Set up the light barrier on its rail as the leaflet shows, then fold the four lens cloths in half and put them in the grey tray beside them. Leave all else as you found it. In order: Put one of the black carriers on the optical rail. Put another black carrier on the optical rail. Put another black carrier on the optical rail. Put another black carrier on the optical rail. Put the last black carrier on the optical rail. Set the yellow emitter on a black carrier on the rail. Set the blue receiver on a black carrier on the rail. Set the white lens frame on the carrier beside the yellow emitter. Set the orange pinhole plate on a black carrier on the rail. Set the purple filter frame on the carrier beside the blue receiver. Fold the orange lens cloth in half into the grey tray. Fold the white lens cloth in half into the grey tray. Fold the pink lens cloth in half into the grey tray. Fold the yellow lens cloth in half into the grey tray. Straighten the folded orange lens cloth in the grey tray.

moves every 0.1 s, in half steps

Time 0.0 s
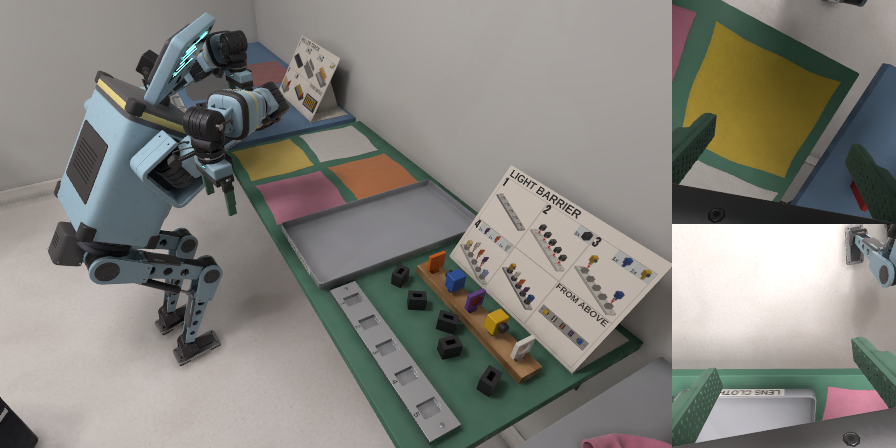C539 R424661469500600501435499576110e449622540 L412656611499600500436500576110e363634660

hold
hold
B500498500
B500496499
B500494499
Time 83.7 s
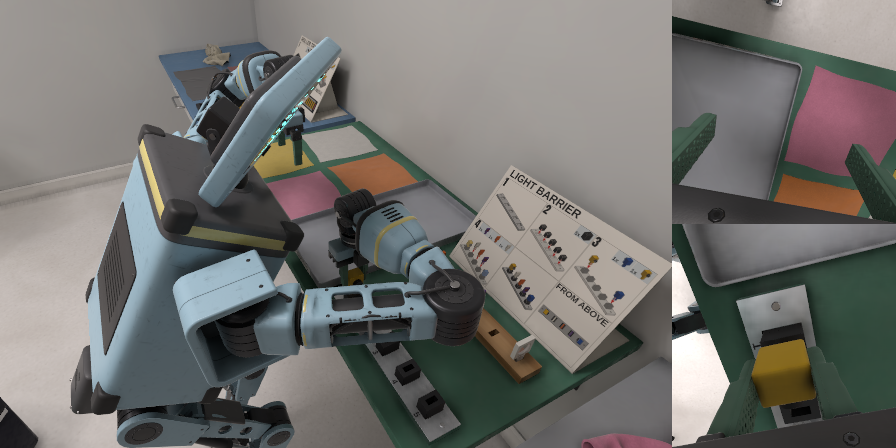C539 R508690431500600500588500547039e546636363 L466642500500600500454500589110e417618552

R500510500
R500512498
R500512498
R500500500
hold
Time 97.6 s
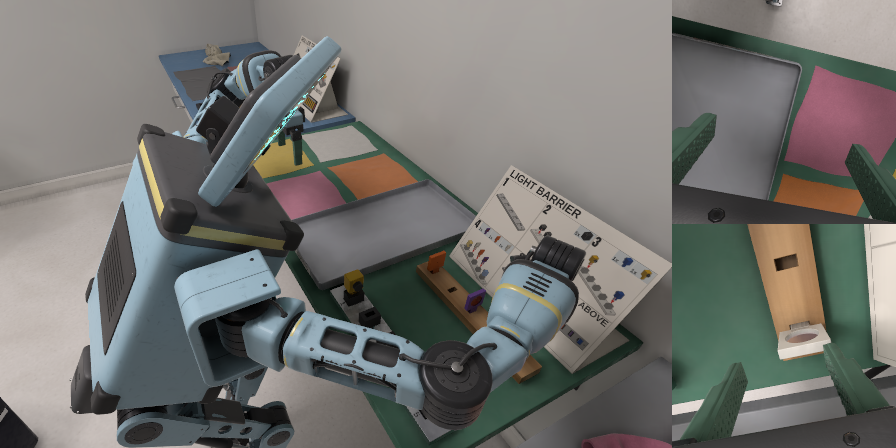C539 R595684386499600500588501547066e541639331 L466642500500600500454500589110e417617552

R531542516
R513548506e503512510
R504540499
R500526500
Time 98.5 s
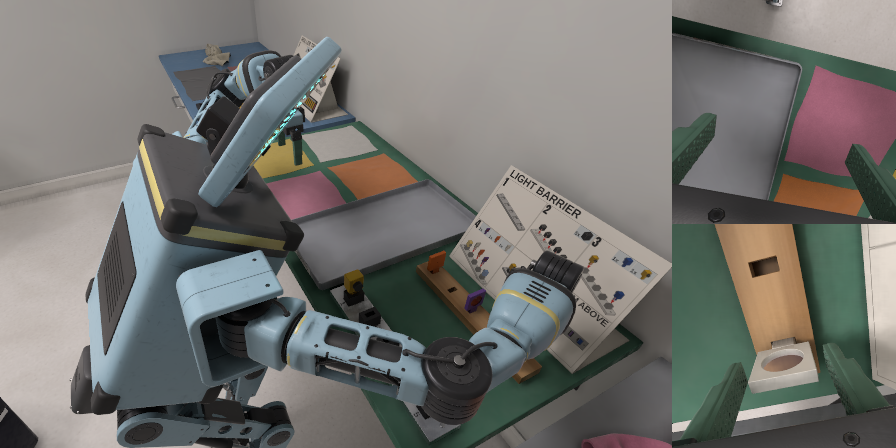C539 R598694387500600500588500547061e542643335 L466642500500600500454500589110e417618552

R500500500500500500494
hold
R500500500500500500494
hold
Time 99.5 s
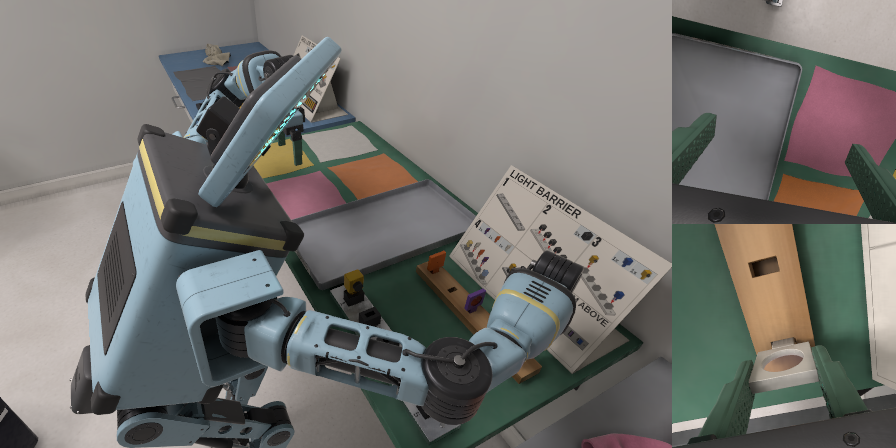C539 R598694387500600500588500547047e542643335 L466642500500600500454500589110e417618552

R500488500
R500474500
R498462500
R494450499
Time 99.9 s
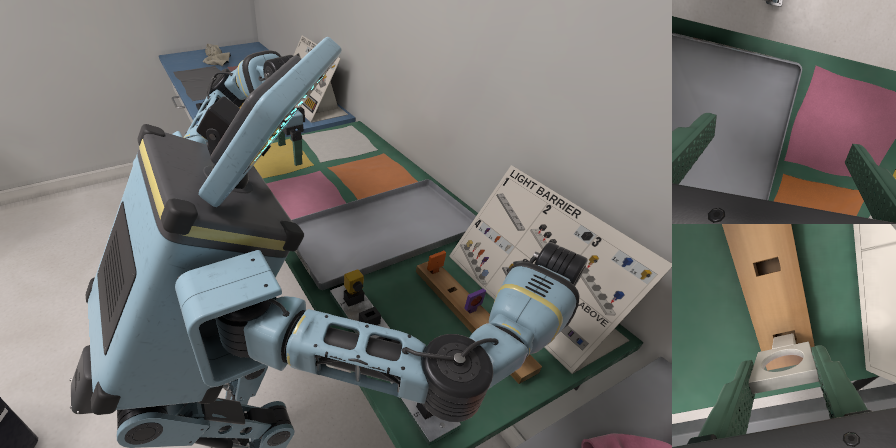C539 R598688387500600500588500547047e542641335 L466642500500600500454500589110e417618552

R485442496
R469448495
R450460493
R440472493
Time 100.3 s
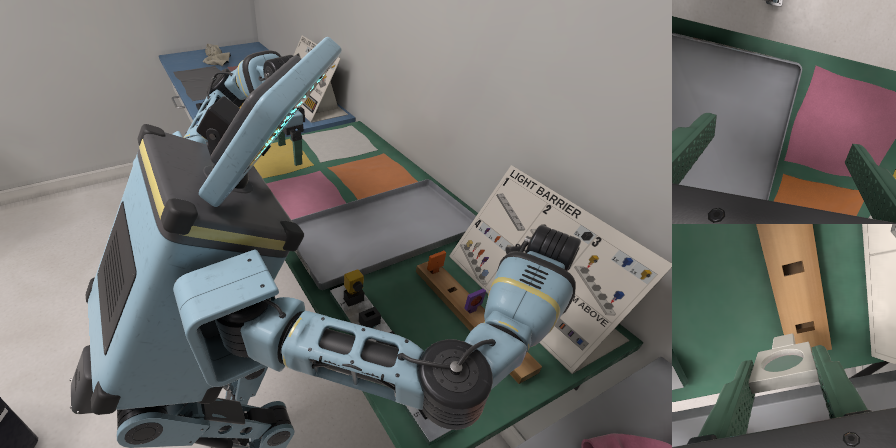C539 R590677386500600500588500547047e540637330 L466642500500600500454500589110e417618552

R436478494
R436486502
R435492512
R437498524
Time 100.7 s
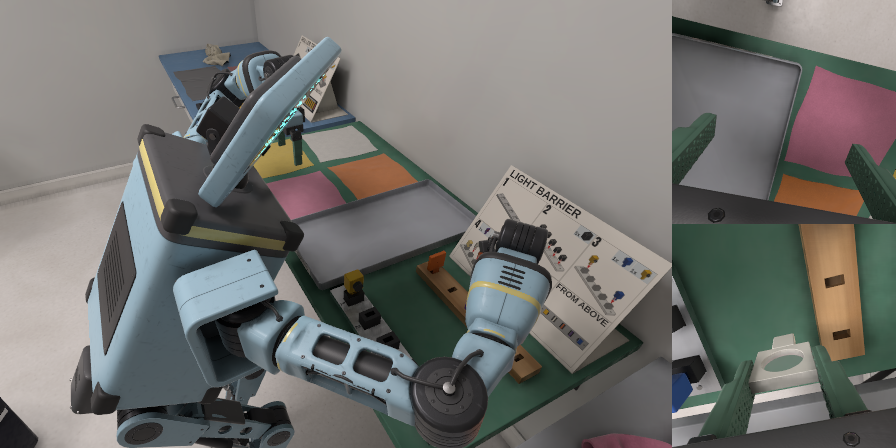C539 R576675387500600500588500547047e537637323 L466642500500600500454500589110e417618552

R438500532e500494500
R441500537e503490508
R444500541
R446500541
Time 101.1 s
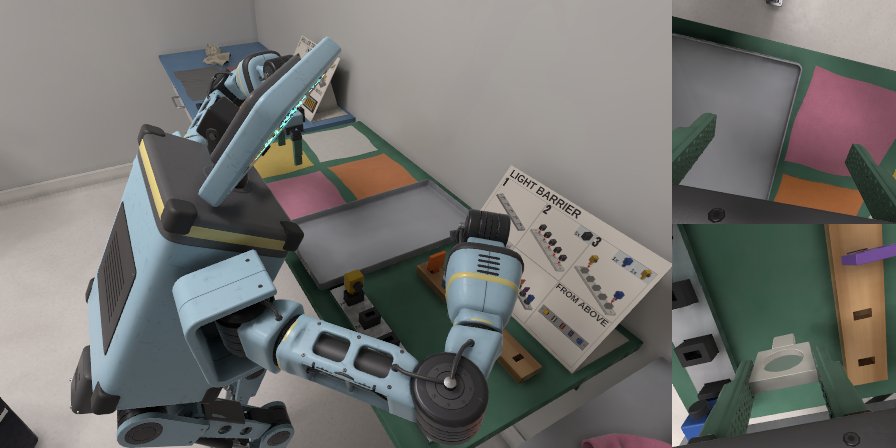C539 R563675396500600500588500547047e537636324 L466642500500600500454500589110e417617552

R446502543
R448500542
R446500543
R446500543
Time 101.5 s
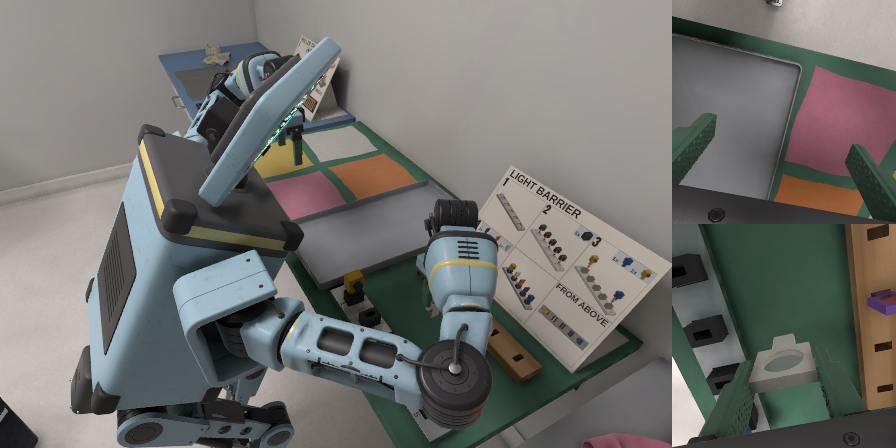C539 R551675405500600500588500547047e540636329 L466642500500600500454500589110e417618552

R444500541
R443500539
R441502535e509488533
R439504526500500500500e508492523
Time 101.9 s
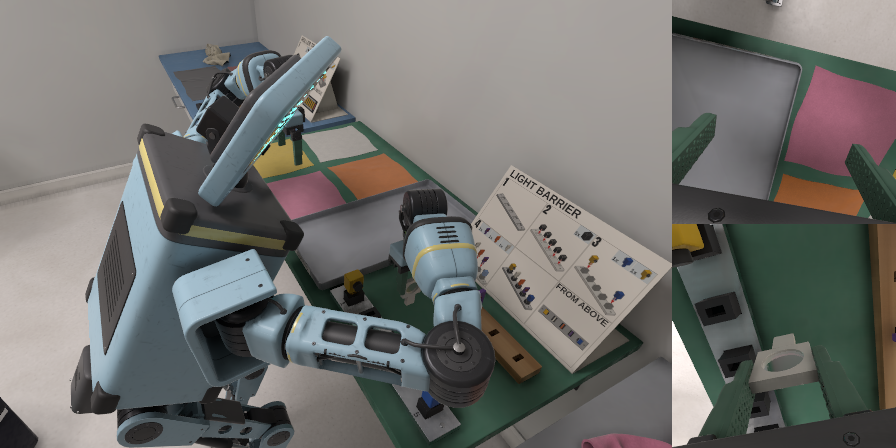C539 R538675413500600500588500547047e542635336 L466642500500600500454500589110e417617552

R436506516e505496521
R436514506
R439518499
R444526490
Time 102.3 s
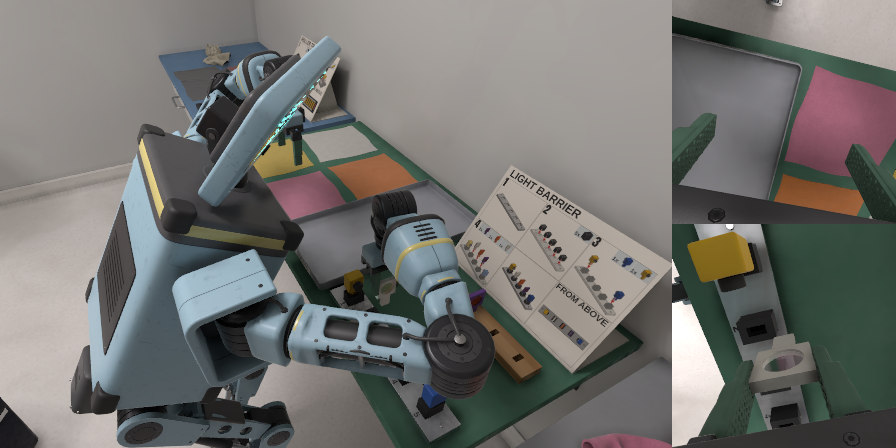C539 R524679414500600500588500547047e543635340 L466642500500600500454500589110e417617552

R454522489
R466516491
R479510493500500500500
R490504498
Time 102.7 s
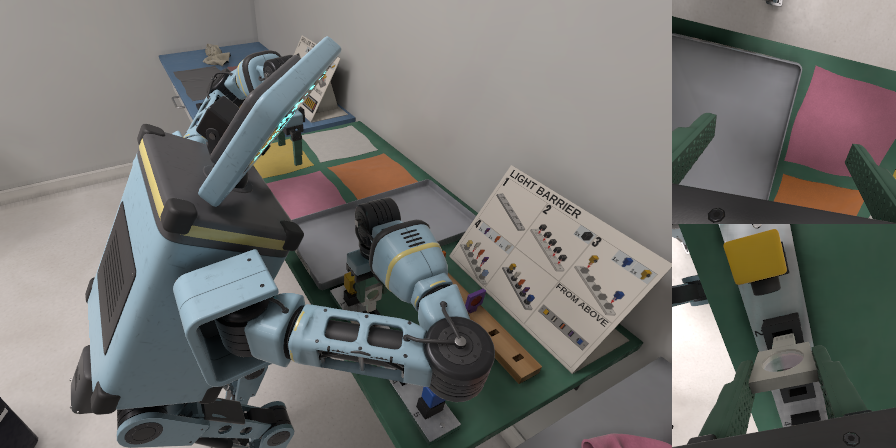C539 R518682412500600500588500547047e543637340 L466642500500600500454500589110e417617552

hold
R500500500
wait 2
R500502500
R500506500
R500510498
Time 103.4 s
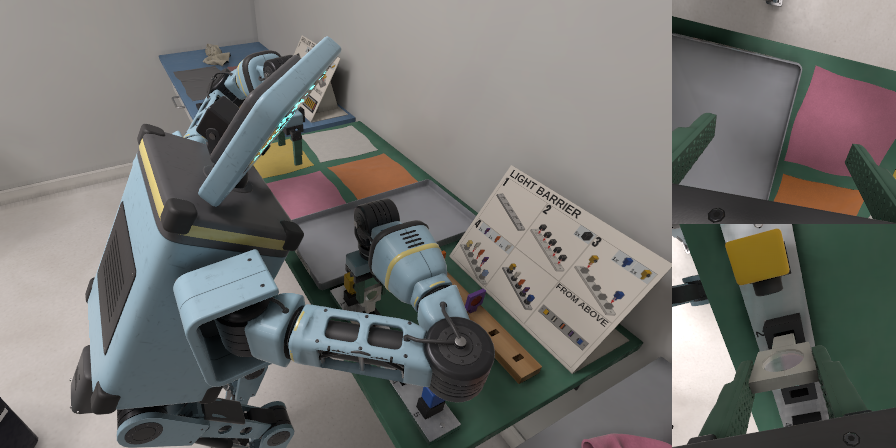C539 R517683412500600500588500547047e543637340 L466642500500600500454500589110e417617552

R502510498
R502510500
R500510500
R498512500
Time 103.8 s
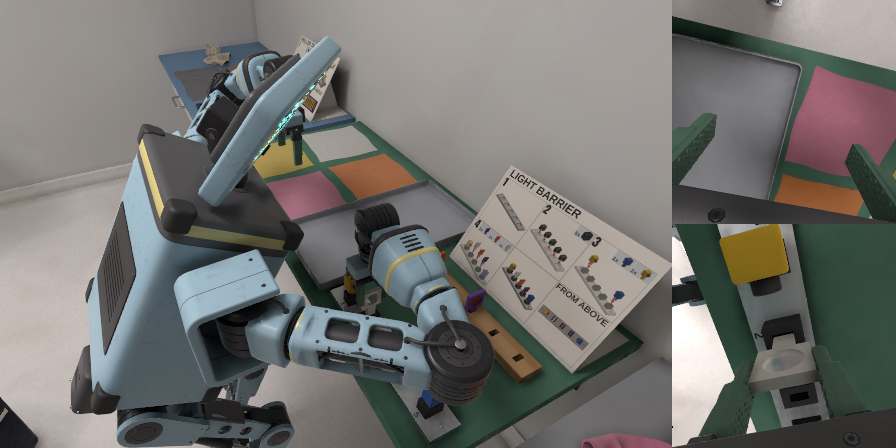C539 R518685412500600500588500547047e543638339 L466642500500600500454500589110e417617552

R500510500
R500510500
R500510500
R500510500
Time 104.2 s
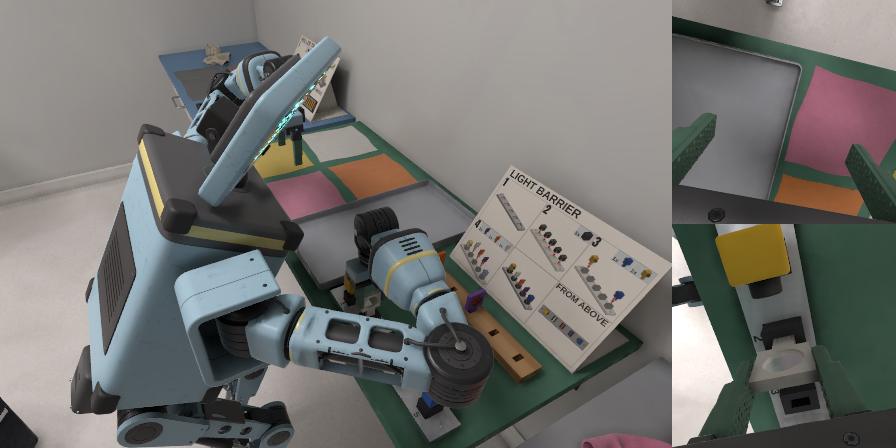C539 R517687412500600500588500547047e543640339 L466642500500600500454500589110e417617552

R500510500
R500510500
R500510500
R500510500
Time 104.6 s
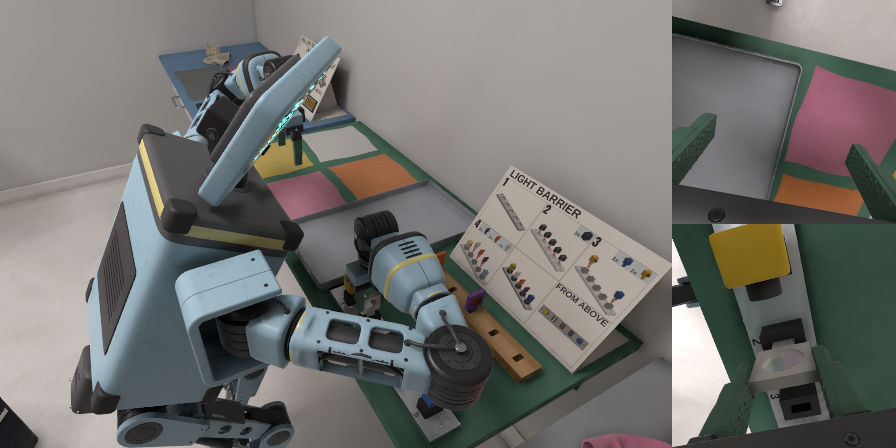C539 R517689412500600500588500547047e543641339 L466642500500600500454500589110e417617552

R500510500
R500500500
hold
hold
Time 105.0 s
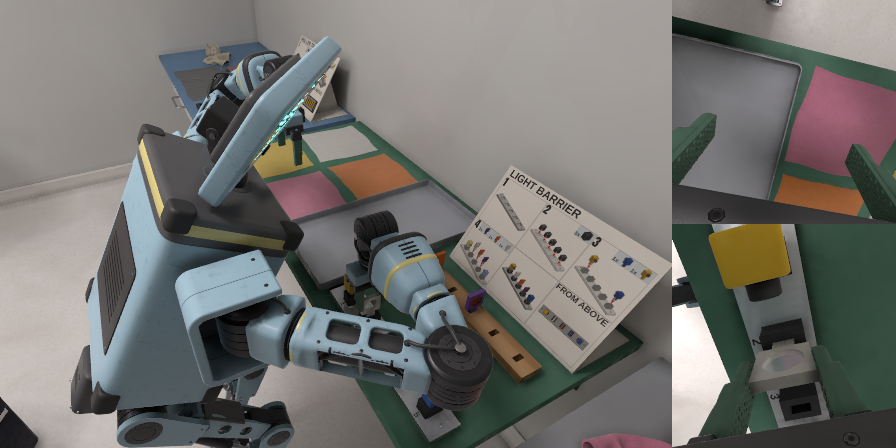C539 R518689412500600500588500547047e543641339 L466642500500600500454500589110e417617552

hold
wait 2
R500500500500500500519
hold
hold
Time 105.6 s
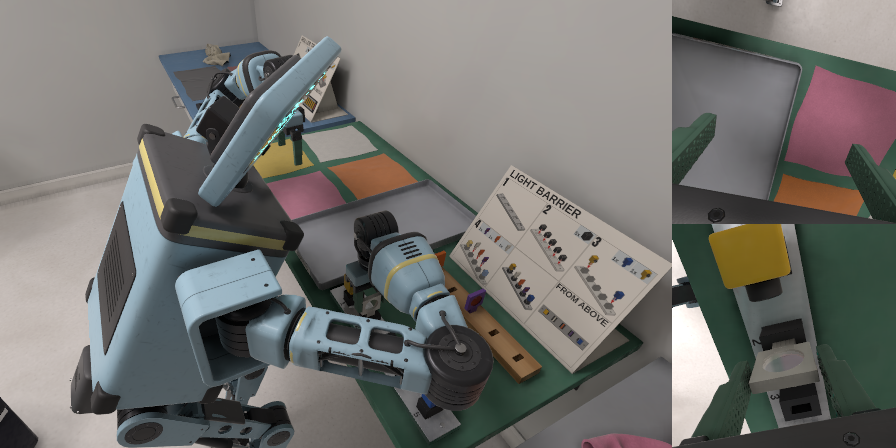C539 R517689412500600500588500547062e543641339 L466642500500600500454500589110e417617552

hold
R500496500
R500490500
R500478500
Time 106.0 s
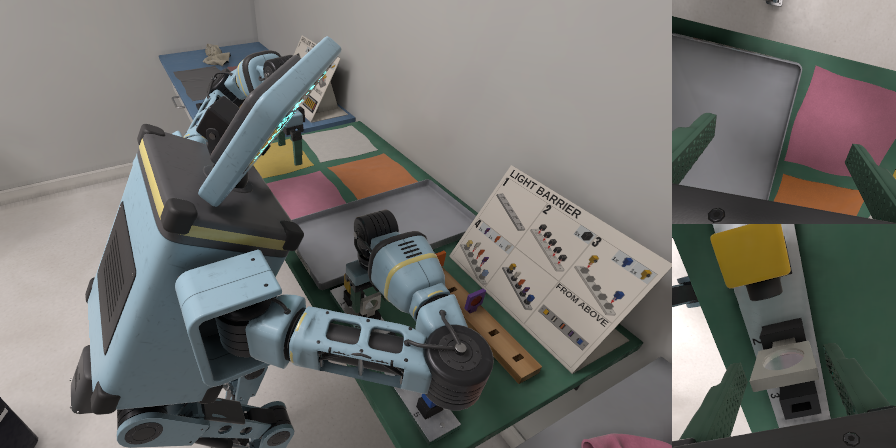C539 R517688412500600500588500547066e543641339 L466642500500600500454500589110e417617552

R500464500
R511458506
R529460518
R543470528
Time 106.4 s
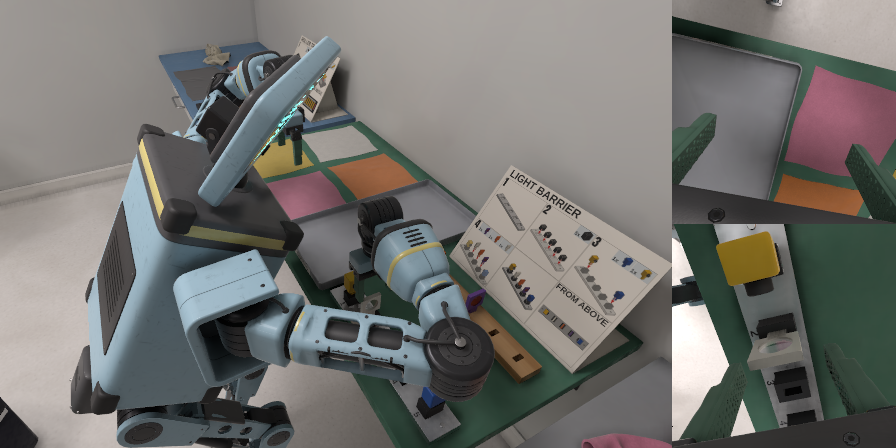C539 R520680413500600500588500547066e544637340 L466642500500600500454500589110e417617552

R550482537
R553492540
R553498544e505492536
R550502547
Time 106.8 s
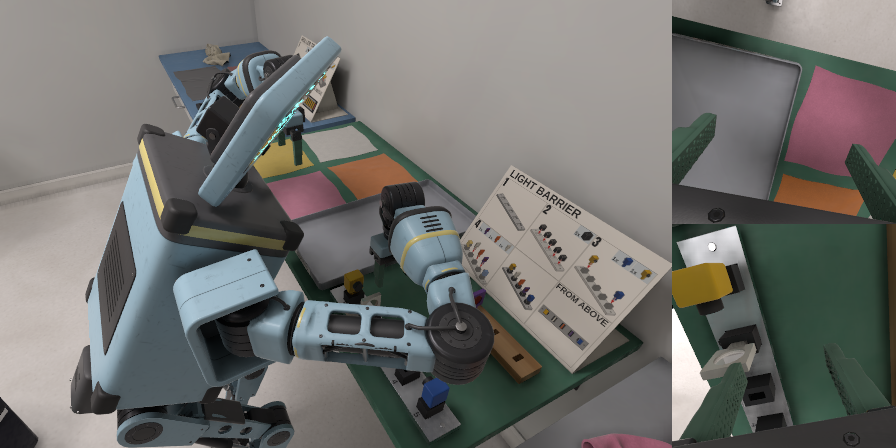C539 R532678422499600500588501547066e545636347 L466642500500600500454500589110e417617552

R546502550
R542504552
R543504554
R543504554
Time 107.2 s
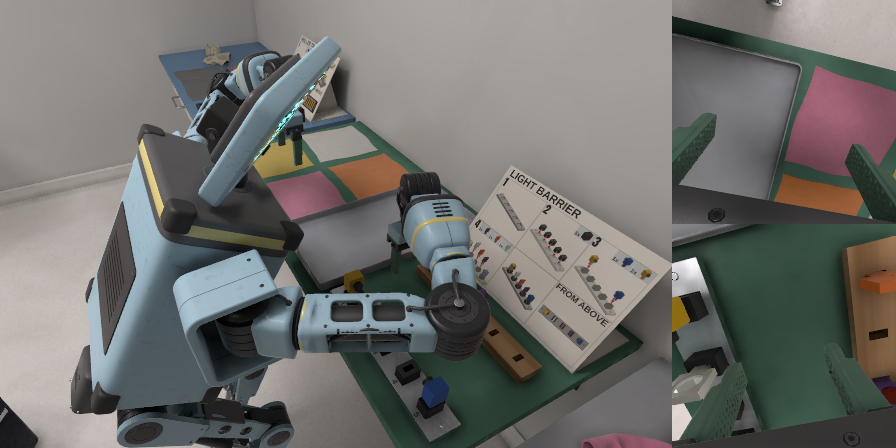C539 R542678434499600500588501547066e546636358 L466642500500600500454500589110e417617552

R540504552
R544506552
R546508550
R549510545
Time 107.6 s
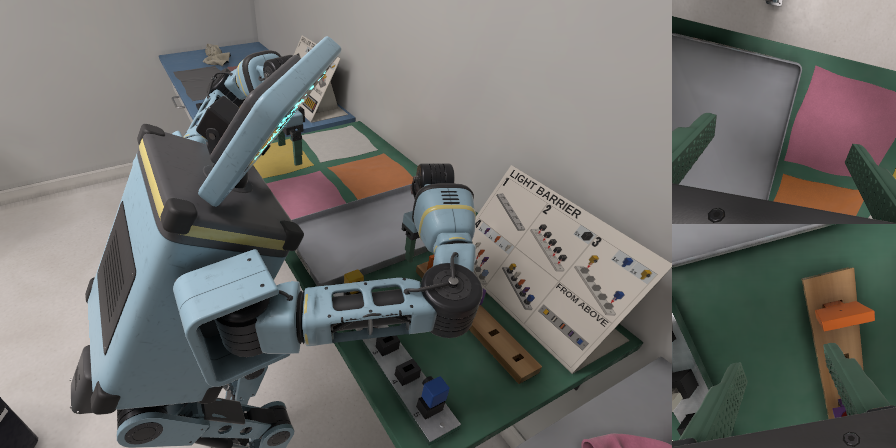C539 R551679445499600500588501547066e546636369 L466642500500600500454500589110e417617552

R553514540
R548524533500500498500
R538538526
R527546516
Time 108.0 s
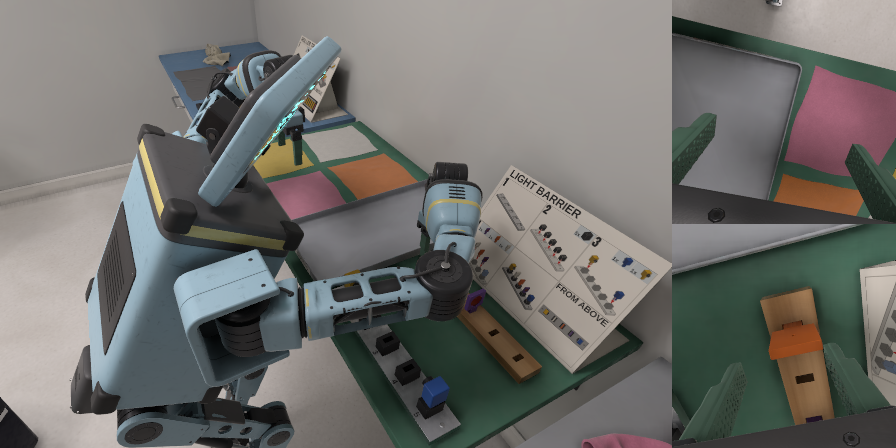C539 R562685453499600499588501547066e544638378 L466642500500600500454500589110e417617552

R513548506
R504540501
R500528500
R500514500
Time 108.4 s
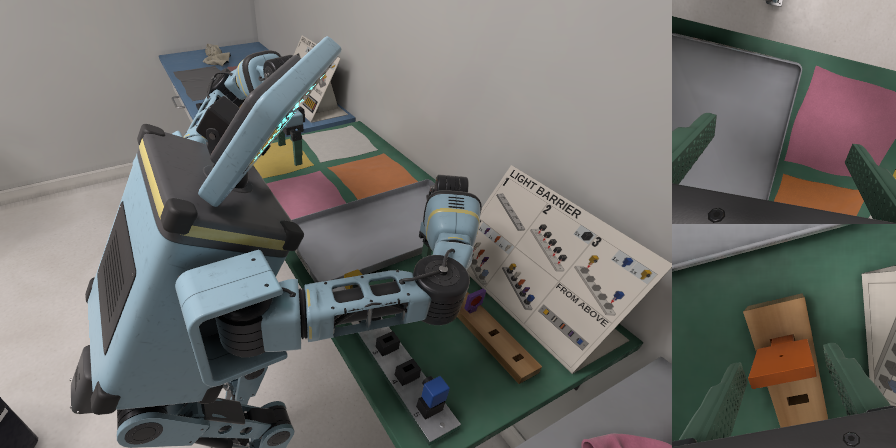C539 R563693454500600500588500547066e544643379 L466642500500600500455500589110e417617552

hold
hold
hold
R500500500500500500494
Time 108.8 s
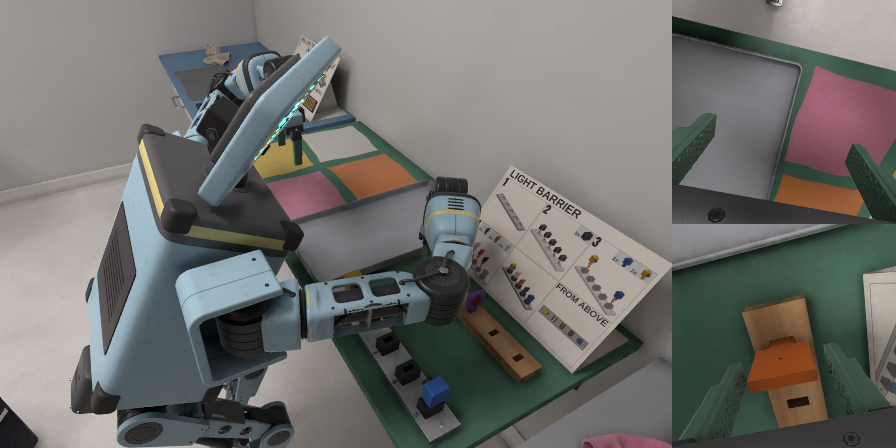C539 R563694454500600500588500547064e544643379 L466642500500600500454500589110e417617552

hold
R500500500500500500494
hold
R498500500500500500494
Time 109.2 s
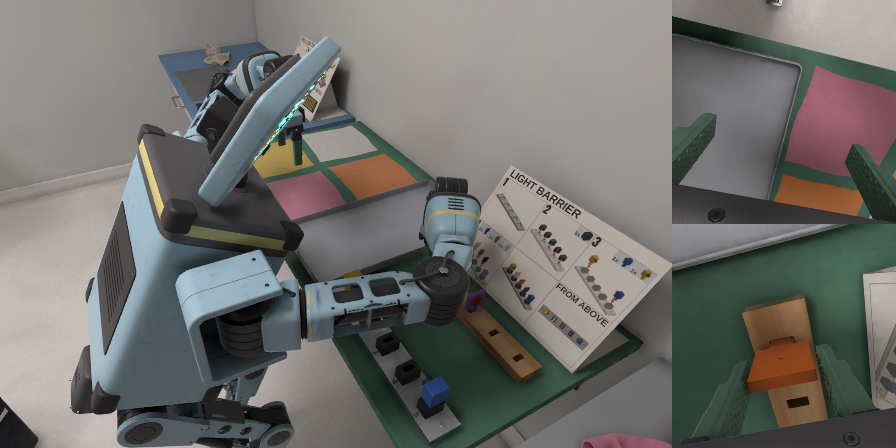C539 R563694454500600500588500547049e544643379 L466642500500600500454500589110e417617552

hold
R500500500500500500494
hold
R500500500500500500494
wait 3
R500498500
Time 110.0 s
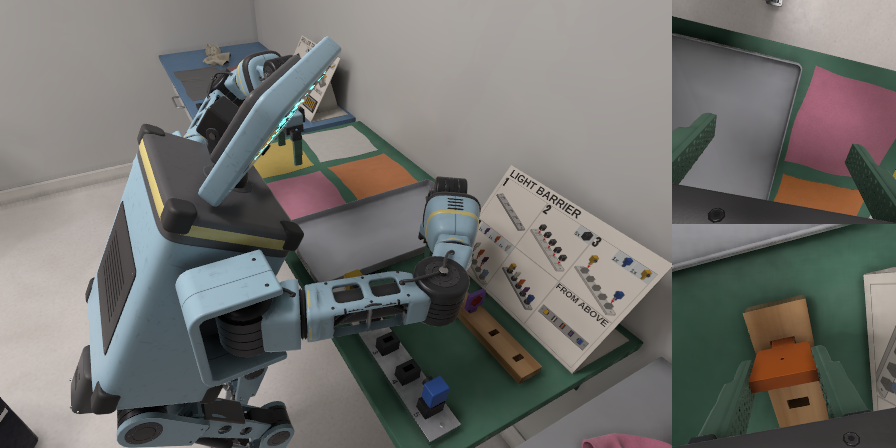C539 R563694454500600500588500547047e544643379 L466642500500600500454500589110e417617552

R500490500
R500478500
R500464500
R497452496
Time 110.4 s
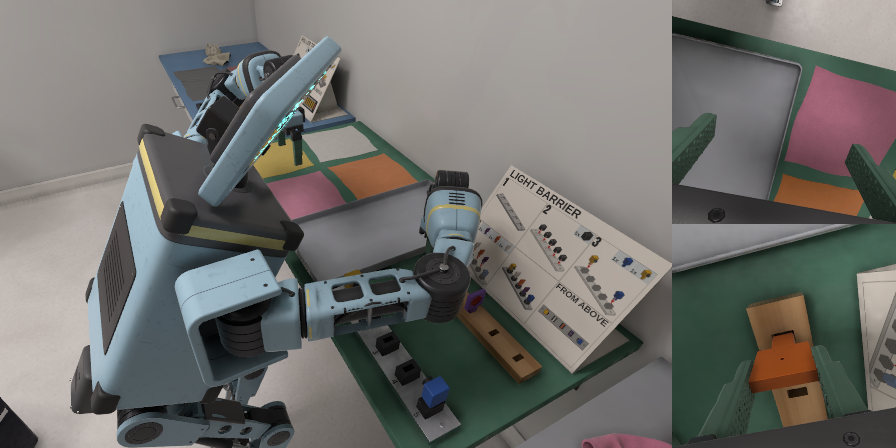C539 R563688454500600500588500547047e544641379 L466642500500600500454500589110e417617552

R491444491
R479448483
R465460471e505474467
R456472462
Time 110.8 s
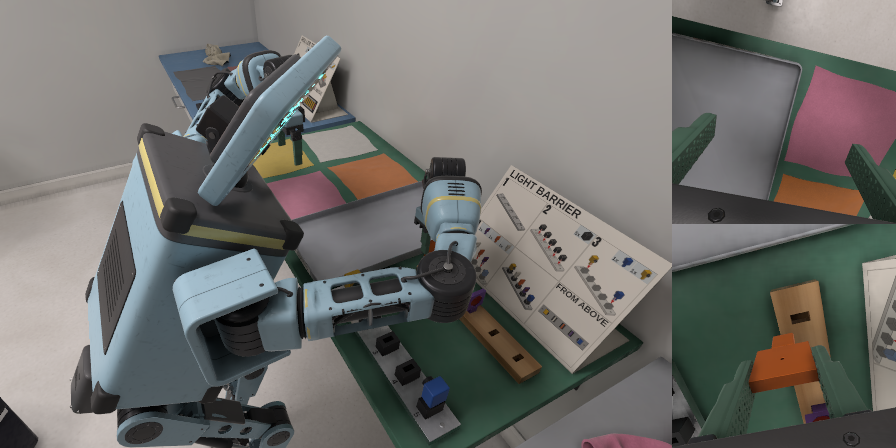C539 R557678449501600500588499547047e545635374 L466642500500600500454500589110e417617552

R453480457
R453488455
R458494450
R467498444
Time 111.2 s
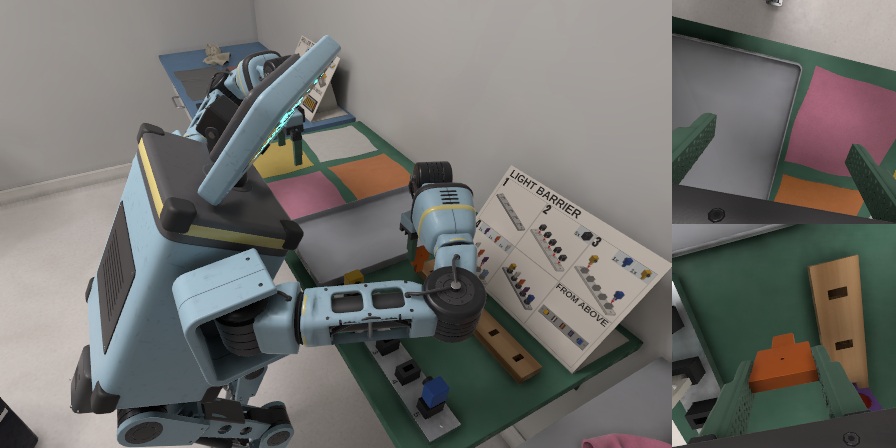C539 R548676438501600500588499547047e546634363 L466642500500600500454500589110e417617552

R478500439500500502500
R488500435
R494502432
R496502432
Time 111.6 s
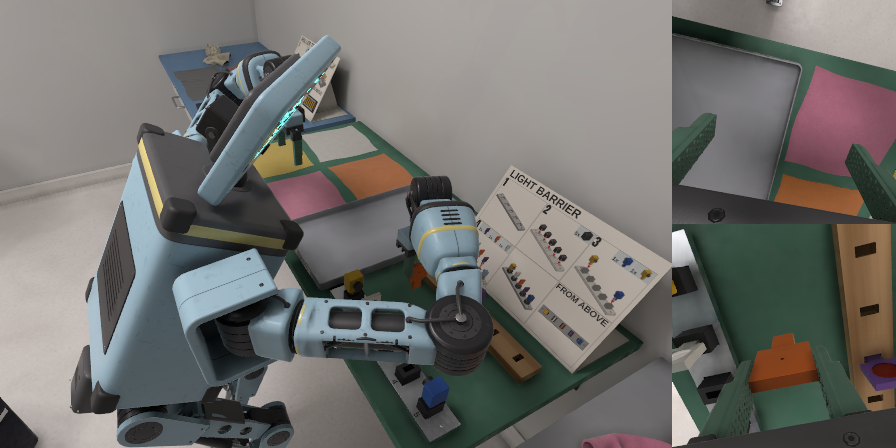C539 R545676423500600500588499547047e545635349 L466642500500600500454500589110e417617552

R496502432
R492500432
R486500435
R477502441
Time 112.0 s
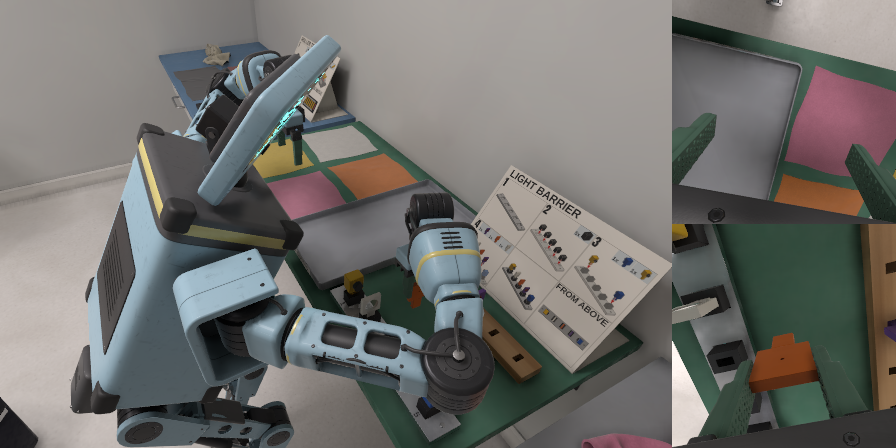C539 R543676409501600500588499547047e542636335 L466642500500600500454500589110e417617552

R465504447
R456510452
R453516457e481502454
R456520462e481502458
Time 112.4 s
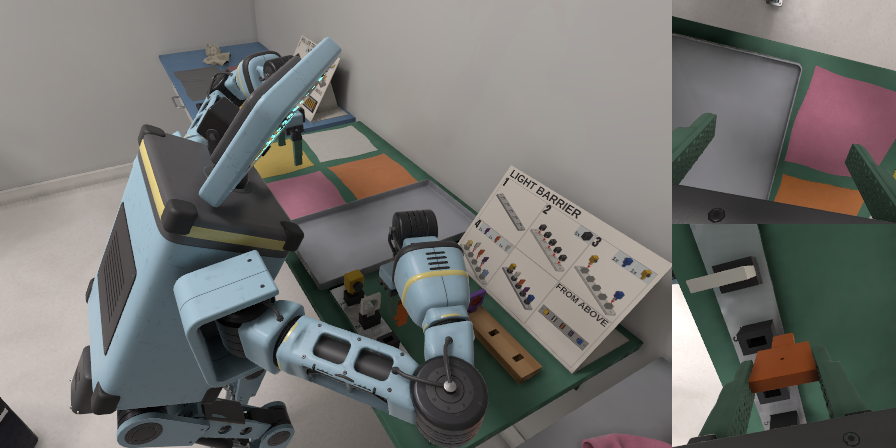C539 R533679399501600500588499547047e537637324 L466642500500600500454500589110e417618552

R461518468500500502500e483506466
R470514476e486506474
R481512485e491506483
R491504493e495498493
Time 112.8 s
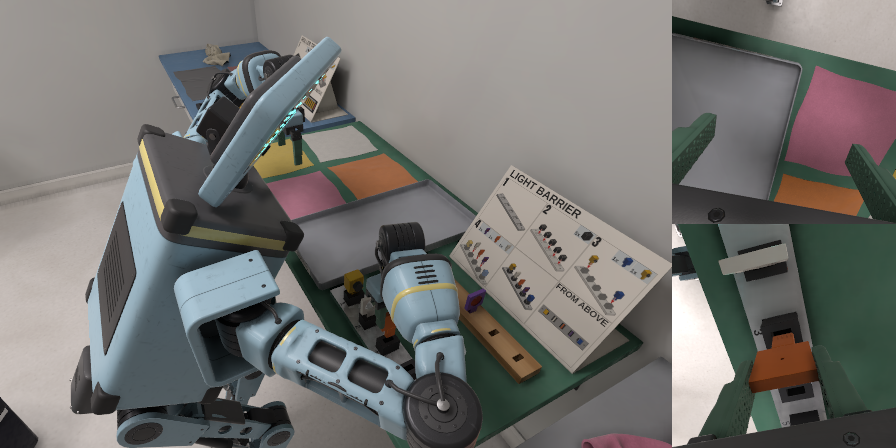C539 R527682394500600500588500547047e534638318 L466642500500600500454500589110e417617552

hold
hold
hold
hold
R502502500
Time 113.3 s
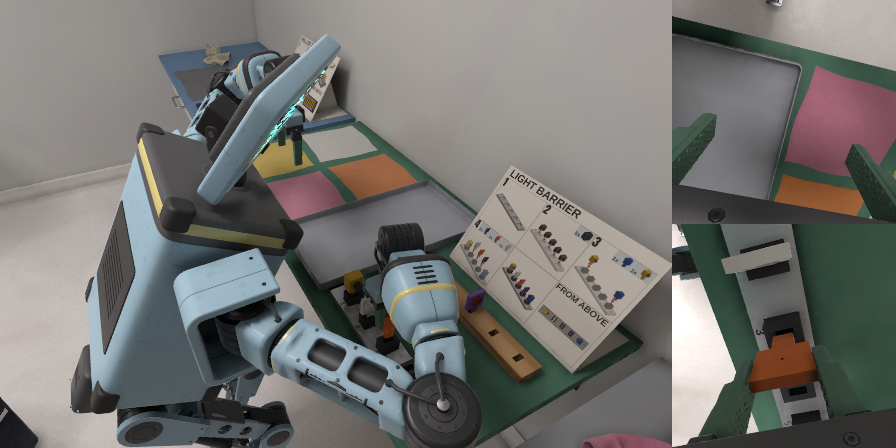C539 R527682394500600500588500547047e534638318 L466642500500600500454500589110e417617552

R502508500
R500510500
R500510500
R500510500
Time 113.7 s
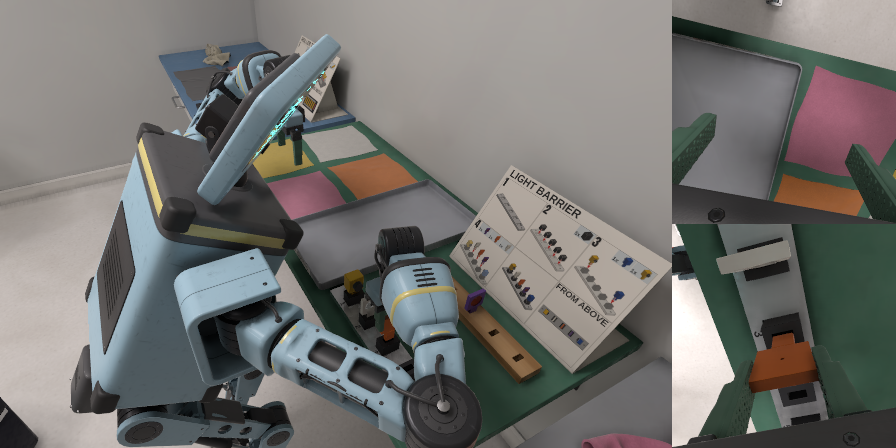C539 R527684394500600500588500547047e534639317 L466642500500600500454500589110e417617552

R500510500
R500510500
R500510500
R500510500
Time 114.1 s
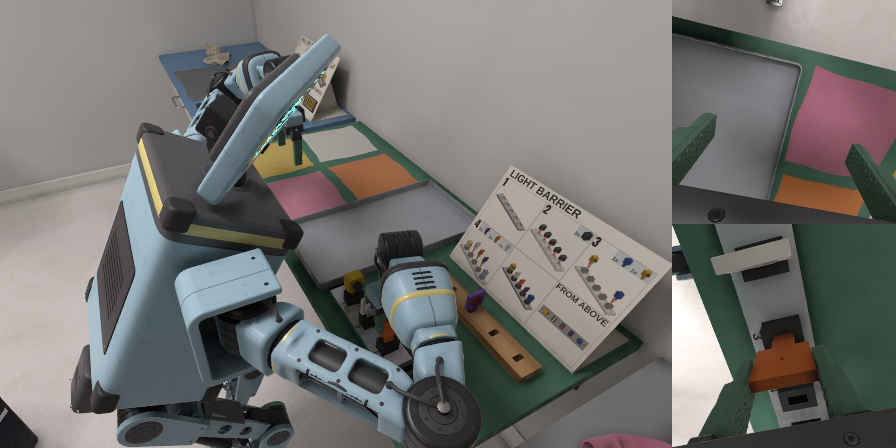C539 R527686394500600500588500547047e534640317 L466642500500600500454500589110e417617552

R500510500
R500510500
R500510500
R500510500
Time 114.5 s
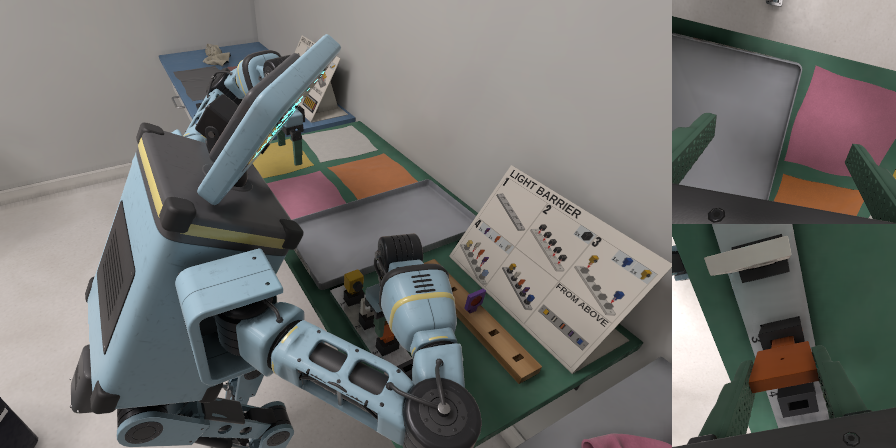C539 R527689394500600500588500547047e534641317 L466642500500600500454500589110e417617552

R500510500
R500510500
R500510500
R500500500
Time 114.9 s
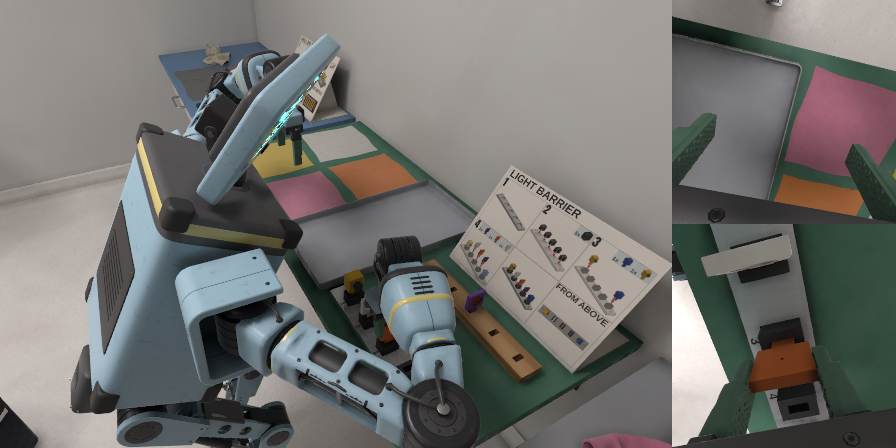C539 R527689394500600500588500547047e533641317 L466642500500600500454500589110e417617552

hold
hold
hold
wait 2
R500500500500500500519
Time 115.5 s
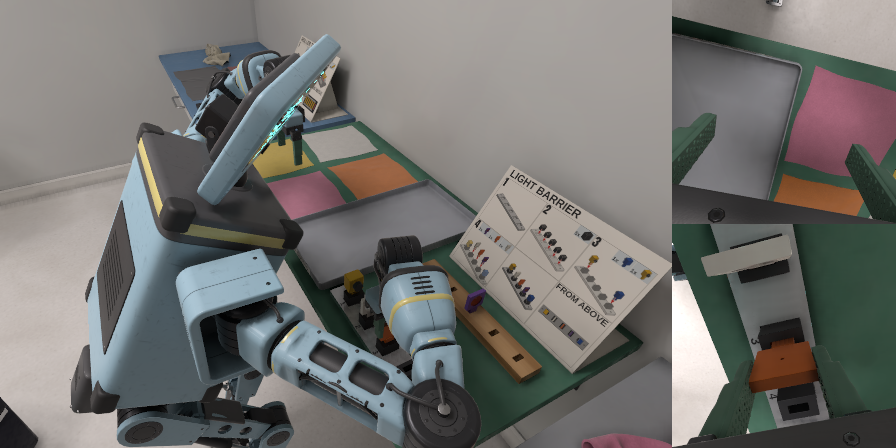C539 R527689394500600500588500547047e534641317 L466642500500600500454500589110e417617552

hold
hold
hold
R500496500
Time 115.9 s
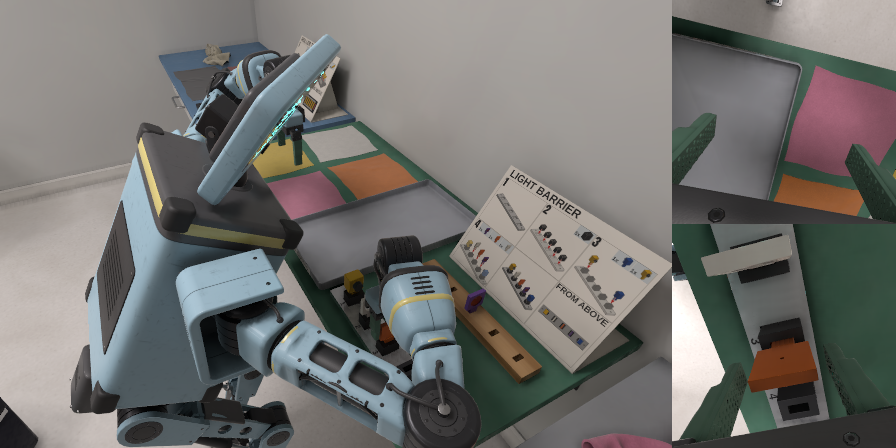C539 R527689394500600500588500547066e534641317 L466642500500600500454500589110e417617552

R500490500
R500478500
R500464500
R511456506
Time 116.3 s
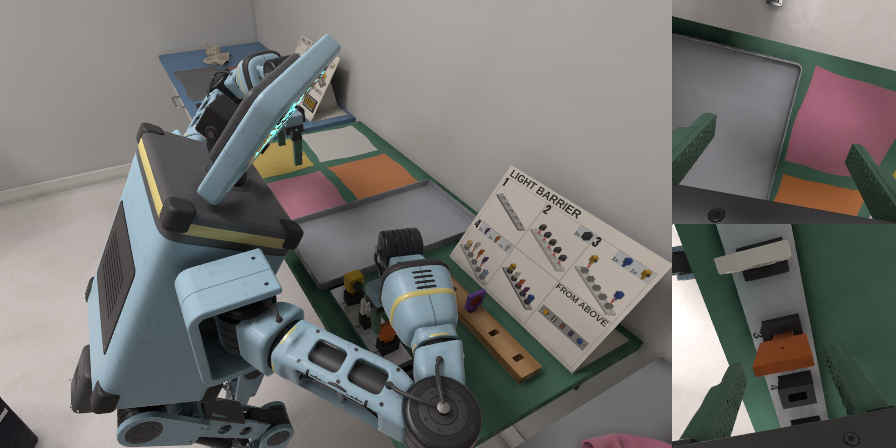C539 R528683394500600500588500547066e534640317 L466642500500600500454500589110e417617552

R531460517
R549472527
R559484529
R563492531
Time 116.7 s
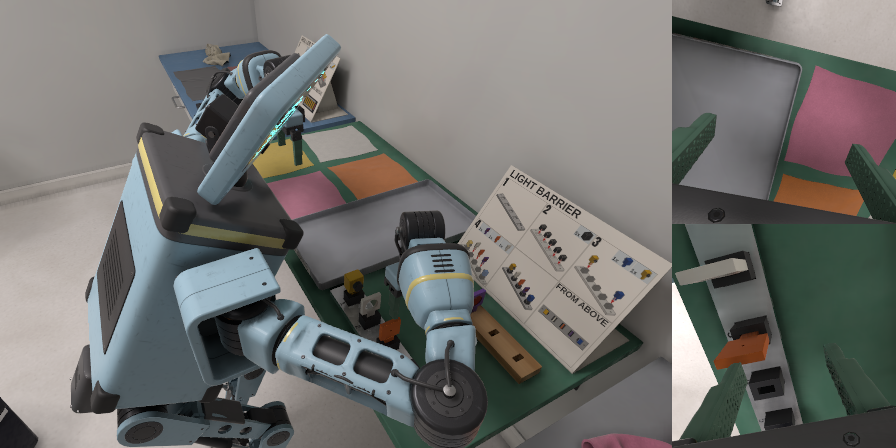C539 R539678400500600500588500547066e537638323 L466642500500600500454500589110e417617552

R566498532e516492536
R566502532
R566504532
R563506531
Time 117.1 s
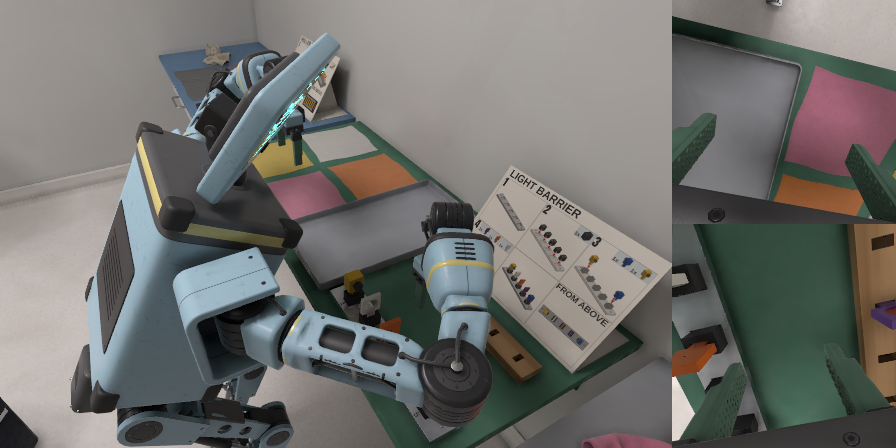C539 R553678407499600500588500547066e540637331 L466642500500600500454500589110e417617552

R565506530
R566506532
R564508533
R563510531498500498500
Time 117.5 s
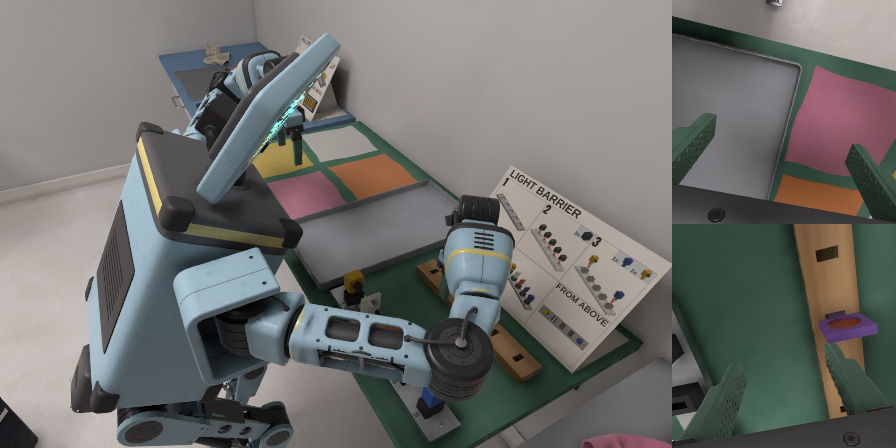C539 R568680414499600500588501547066e543638340 L466642500500600500454500589110e417617552

R563514531
R559522529
R548536525
R535546517
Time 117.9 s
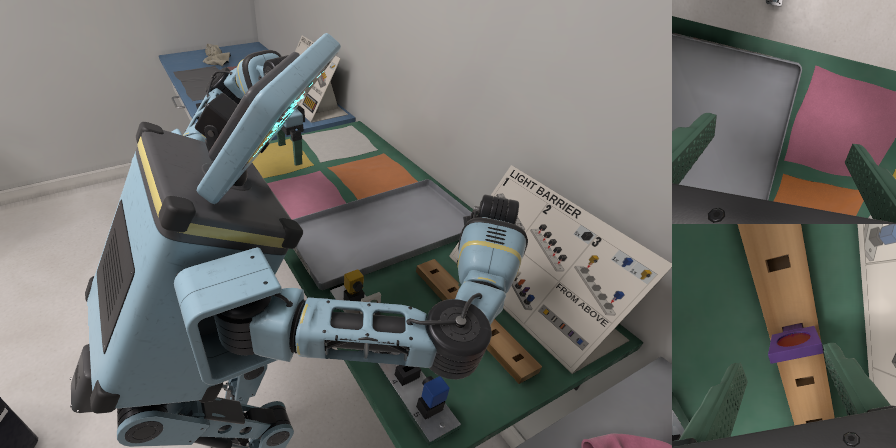C539 R579686420499600499588501547066e545640351 L466642500500600500454500589110e417617552

R517550507
R504544501
R500530500
R500516500
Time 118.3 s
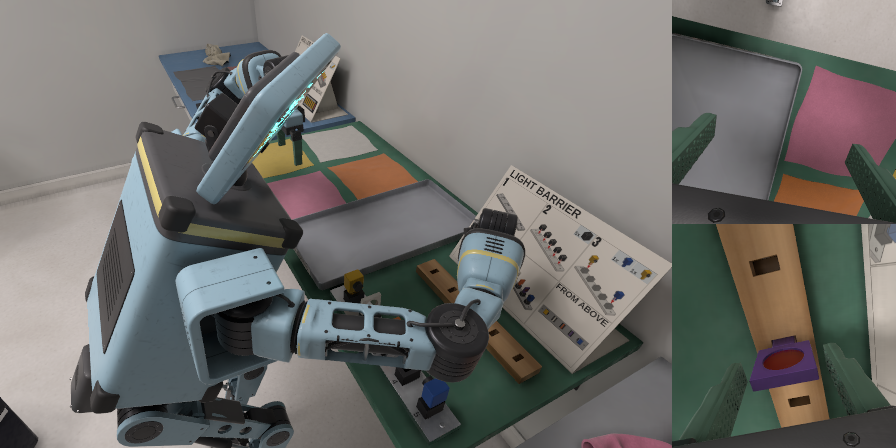C539 R581694420500600499588500547066e545644352 L466642500500600500455500589110e417617552

hold
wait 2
R500500500500500500494
hold
hold
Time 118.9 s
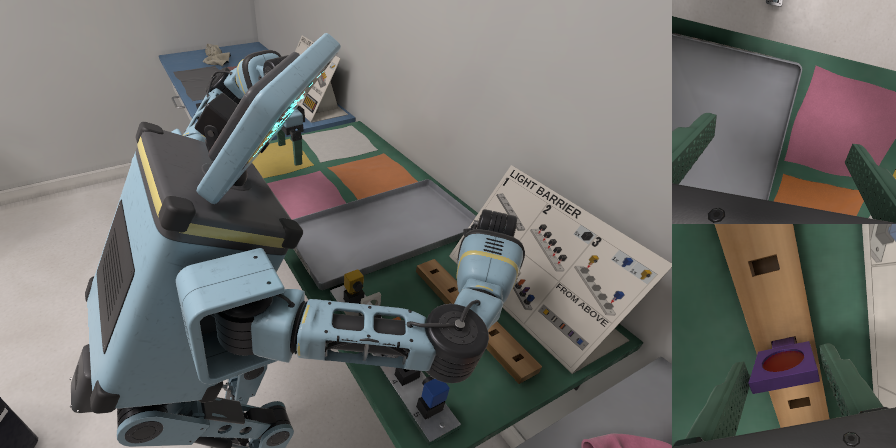C539 R581694420500600499588500547060e545644352 L466642500500600500454500589110e417617552

R500500500500500500494
hold
R500500500500500500494
hold
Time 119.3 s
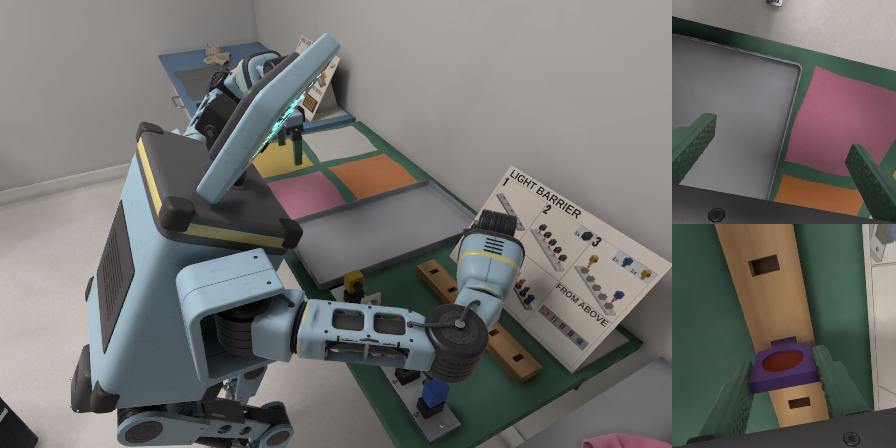C539 R581694420500600499588500547048e545644352 L466642500500600500454500589110e417617552

R500500500500500500494
hold
R500500500500500500494
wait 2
R500496500
R500490500
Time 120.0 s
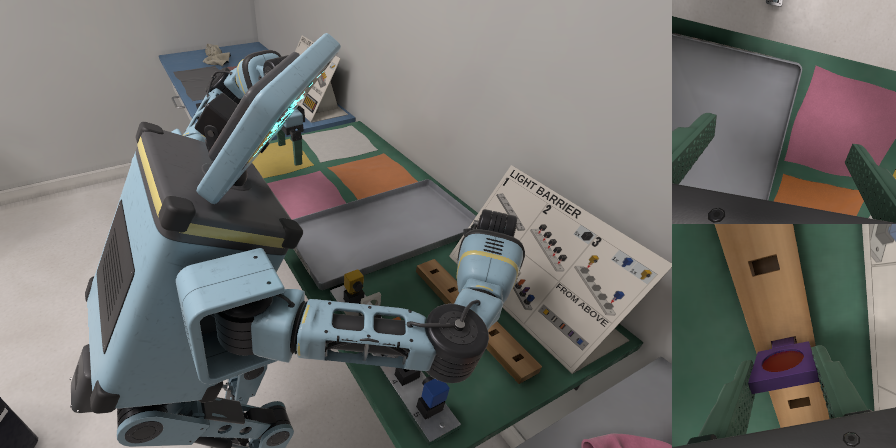C539 R581694420500600499588500547047e545644352 L466642500500600500454500589110e417617552

R500478500
R500464500
R496452499e502474498
R485446492e500470490
